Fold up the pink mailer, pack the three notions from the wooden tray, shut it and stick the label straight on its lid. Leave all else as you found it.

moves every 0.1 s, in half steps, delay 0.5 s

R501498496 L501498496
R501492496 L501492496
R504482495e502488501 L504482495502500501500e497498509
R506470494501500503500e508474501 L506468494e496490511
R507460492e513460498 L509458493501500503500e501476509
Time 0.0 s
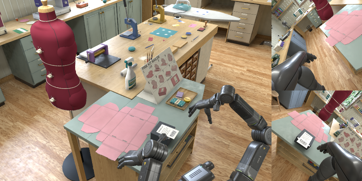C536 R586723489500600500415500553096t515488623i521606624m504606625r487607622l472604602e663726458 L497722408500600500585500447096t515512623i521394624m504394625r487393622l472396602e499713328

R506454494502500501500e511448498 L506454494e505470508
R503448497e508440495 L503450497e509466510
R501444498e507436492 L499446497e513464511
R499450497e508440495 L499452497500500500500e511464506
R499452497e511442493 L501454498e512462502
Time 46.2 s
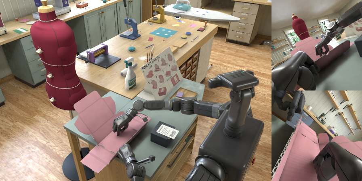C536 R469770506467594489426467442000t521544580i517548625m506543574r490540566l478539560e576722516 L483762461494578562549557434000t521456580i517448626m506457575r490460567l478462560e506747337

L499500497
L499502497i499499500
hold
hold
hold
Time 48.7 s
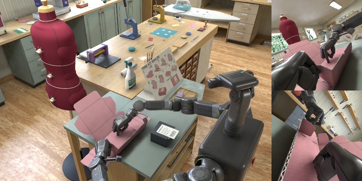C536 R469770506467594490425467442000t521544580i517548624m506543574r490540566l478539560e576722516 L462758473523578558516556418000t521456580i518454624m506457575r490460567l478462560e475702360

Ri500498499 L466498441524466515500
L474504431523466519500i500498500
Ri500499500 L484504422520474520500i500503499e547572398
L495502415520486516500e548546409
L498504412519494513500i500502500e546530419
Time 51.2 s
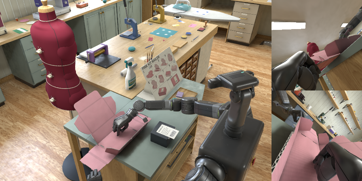C536 R469770506467594490425467442000t521544580i517549625m506543574r490540566l478539560e576722516 L445773442485536592506593465000t521456580i518455624m506456574r490460567l478462560e493736343

L535444551472500496500
L535466557474504497500
L534482563474510497500i499498501
L531502560474510495500
L531518556478504496500i500499500
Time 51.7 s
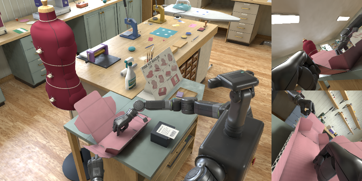C536 R469770506467594490425467442000t521544580i517549625m506543574r490540566l478539560e576722516 L450753450487554583509584447000t521456580i517453624m506456574r490460567l478462560e488722333

L531526545484500498500i500500499
L524526534487500500500
L515518523492500499500
L509516512492500499500
Ri501496498 L493514495i499497501
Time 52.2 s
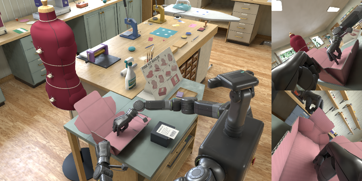C536 R469770506467594490425467442000t521544580i517548625m506543574r490540566l478539560e576722516 L459751465493572569508569428000t521456580i517452624m506456574r490460567l478462560e481713342

L477510475i499497501
Ri501495498 L481500453498496499500i499497501
Ri500499500 L499492438496488499500
L519488428494480498500i500499500
Ri500497499 L533480420492476497500i500501500m500501500
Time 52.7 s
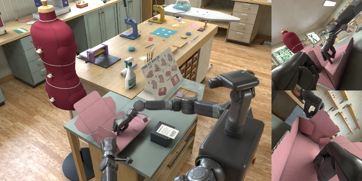C536 R469770506466594490425467442000t521544580i517549625m506543574r490540566l478539560e576722516 L463754469493577563508563423000t521456580i517453624m506456574r490460567l478462560e479712347

Ri501496498 L551464440490480498500
R506528494i501495498 L570446476490488498500
R509508493i501494498 L568446529491494497500
R513474492i501495498 L553460577489496496500
R519442511487510495500i501494498 L534476606489496496500
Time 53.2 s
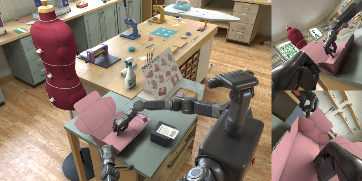C536 R469770506467594490425467442000t521544580i517549625m506543574r490540566l478539560e576722516 L464752451486580558520560422000t521456580i517453624m506456574r490460567l478462560e487714329

R531422537468532495500i500501500e553472547 L515488616488496498500
R545438557456546493500i500501500e570482549 L495504615488496498500
R551458571451550493500e575494540 L477514611489496496500
R549480582451550495500i500502501e572504530 L466528605489496496500
R546496585451550493500i500502501 L465540598491496497500
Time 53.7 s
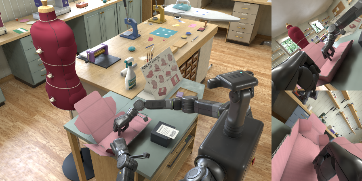C536 R471764506469594488423467445000t521544580i518544623m506543574r490540566l478539560e579720520 L478742461484586549528551419000t521456580i517452625m506457574r490460567l478462560e484718340

R546504585451550493500 L471562581491496497500
R548504585451550493500i499502501 L478586560490494498500
R549504583453550494500 L489586536492496499500
R547502583453550494500e548490513 L495566519496498499500
R539502569459542496500e536486511 L495550507498498499500
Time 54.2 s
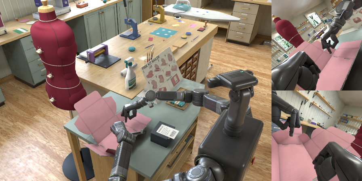C536 R483754525463585463408461502000t521544580i518546624m506543574r490540566l478539560e599718530 L473748491486591538532541414000t521456580i517452625m506457574r490460567l478462560e480721373

R527502548472530496500e523490506 L496542499
R515500524484516496500 L499536496
L499532496
R500498500500502500500 L500532494i500501500
hold
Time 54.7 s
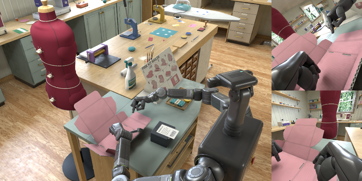C536 R495755547446568450420479556000t521544580i517547624m506543574r490540566l478539560e613717533 L470767501487594531535534413000t521456580i517452625m506457574r490460567l478462560e485727385

Li500501500
Li500499500
R498500499 Li500499500
Li500499500
Li500498501
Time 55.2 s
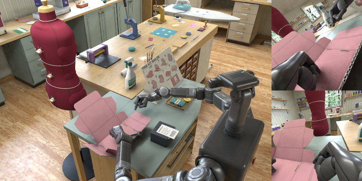C536 R497755550443565449425484564000t521544580i517547624m506543574r490540566l478539560e614716534 L470770501487593534535536414000t521456580i517452625m506457574r490460567l478462560e486730385

R496502501 Li499497501
Li500499501
Li500501500
hold
hold
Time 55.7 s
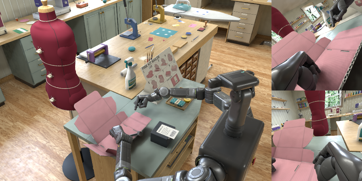C536 R497755550443565449425484564000t521544580i517547624m506543574r490540566l478539560e615716534 L470770501487593534535536414000t521456580i517452625m506457574r490460567l478462560e486730385

hold
R501498503 L503530499i500499500 B500500501
R506498506500502500500 L506530502 B500500504
R514500509500504500500 L510530508496502499500 B500500507
R519500513 L513530511496504499500i500500501 B500500509
R522500514500504500500 L516530514494504498500 B500500511
R526500518500506500500 L518532519494506498500i500498501 B500500514
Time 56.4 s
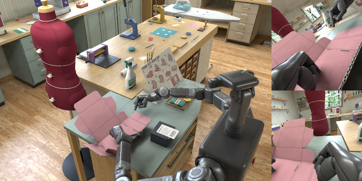C536 R497755550443565449425484564000t521544580i517547624m506543574r490540566l478539560e614716534 L470770501487593534535536414000t521456580i517453624m506457574r490460567l478462560e487730385

R529502521501506498500 L522532523494506498500i500498501e507498528 B500500516
R532500522500506500500 L525532526494506500500i499497501 B500500517
R535500526498508499500 L525532530496508501500i500501500 B500500519
R539500527498508499500 L527532531496508499500i500499500 B500500520
R541502528500508500500 L528532534494508498500 B500500521
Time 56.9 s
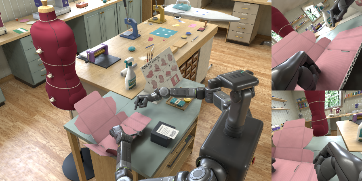C536 R497755551443565450425483564000t521544580i517547624m506543574r490540566l478539560e615716535 L470770501487593534535536414000t521456580i517452624m506457574r490460567l478462560e488730385

R542500530500508500500 L530532534494508498500 B500500522
R544500531500510500500 L531532537494510498500i500501500 B500500523
R545500529500510500500 L531532537496510499500 B500500524
R543500528500508500500e539482503 L530532534496508499500 B500500523
R540500529500508500500e537482503 L530532534494508498500i500499500 B500500522
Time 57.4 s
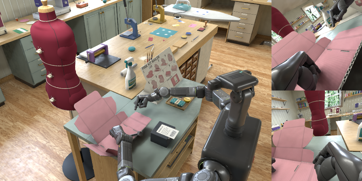C536 R497755550443565449425484564000t521544580i517547624m506543574r490540566l478539560e615714538 L470770501486593534535536414000t521456580i517452624m506457574r490460567l478462560e492728386

R540500529501508498500e538488501 L528532534494508498500 B500500522
R540502525499508497500 L527530531496508499500i500498501 B500500521
R536500524500508500500 L526530528496508501500i500499500 B500500520
R534500523500508500500 L523530525496506501500 B500500518
R530498522500506500500 L522530523496506499500i499497501 B500500517
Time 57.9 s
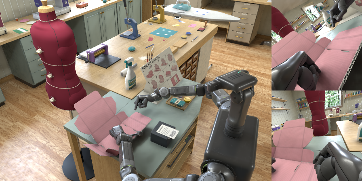C536 R497755551443565449425483564000t521544580i517547624m506543574r490540566l478539560e615710541 L470770501487593533535536414000t521456580i517453624m506457574r490460567l478462560e496726387

R526500518500504500500 L518530519494506498500i500499501 B500500514
R521500514500504500500 L515530516494504498500i500498501 B500500513
R517500512500504500500 L510532512496504499500 B500500510
R511500510 L508532507 B500500508
R506500506500502500500 L505532504 B500500505
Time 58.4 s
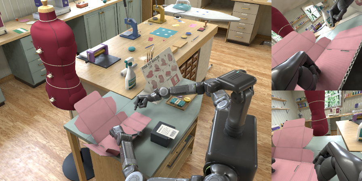C536 R497755551443565449425484564000t521544580i517547624m506543574r490540566l478539560e615708542 L470770501486593534535536414000t521456580i517453624m506457574r490460567l478462560e500725388

R503500503 L502530501494500498500
hold
hold
R490502503501500498500 L498500499500500500500i499499500
R460512524505494493500
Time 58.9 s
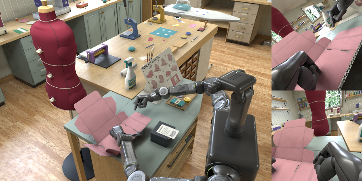C536 R496755550443565449424483563000t521544580i517547624m506543574r490540566l478539560e614707543 L470770501486593534535537414000t521456580i517452625m506457574r490460567l478462560e502724388

R425520543509490486500 L497502501
R409528541511490483500 Li500498501
R408534524511490483500
R418544485511492481500 L499502496i500498501
R433544455511494483500 Li500499500
